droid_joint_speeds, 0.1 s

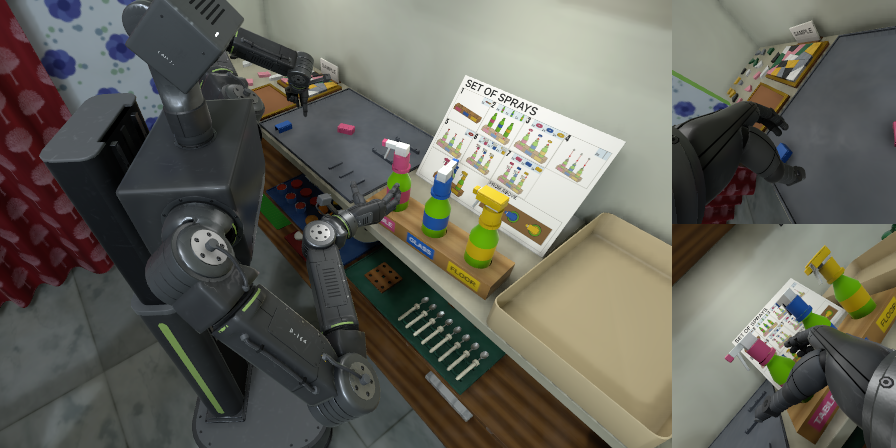R joints 45 24 -90 131 142 61 -13, 367 132 984, 20 98 0, 98 -20 0, 81, tips 13 -11 103, 18 89 104, 3 89 105, -10 90 102, -23 85 87. L joints 57 127 -85 121 58 -73 116, 175 628 917, 0 0 -100, 30 -95 0, 55, tips 12 -6 104, 20 -73 105, 5 -73 105, -8 -34 55, -18 -33 50. Torso joints 682. Base. Camera 285 -564 1569, -1 70 -71, 100 -2 -4

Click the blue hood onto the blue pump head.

[0.01, -0.01, 0.00, 0.00, 0.01, 0.01, -0.01, 0.00, 0.000, 0.000, 0.000, 0.000, 0.000, 0.000, 0.000, 0.000, 0.000, 0.000, 0.000, 0.000, 0.000, 0.000, 0.000, -0.44, 0.07, -0.24, -0.18, 0.11, 0.40, 0.44, 0.32, 0.000, 0.000, 0.000, 0.000, 0.000, 0.000, 0.000, 0.000, 0.000, 0.000, 0.000, 0.000, 0.000, 0.000, 0.000, -0.003, 0.000, 0.000, 0.00]
